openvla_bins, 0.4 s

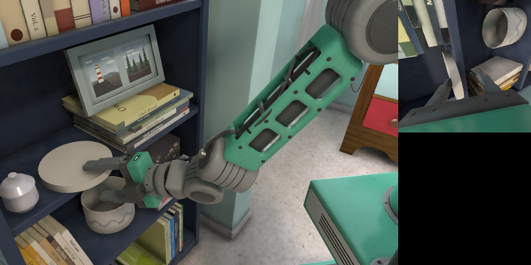R -221 107 699, -90 8 43, 29 85 45, 74. Camera 1152, 3 -83 -56

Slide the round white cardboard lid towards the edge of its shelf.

128 124 126 130 123 136 171
